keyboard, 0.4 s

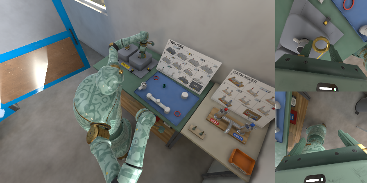R 21 775 236, 0 100 0, -10 0 -100, 110. L 35 880 1036, 0 100 -2, -30 -2 -95, 56. Base. Camera 1067, -2 83 56, 100 3 0

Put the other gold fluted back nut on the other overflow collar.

L> d8 r14 w57 q14 x8
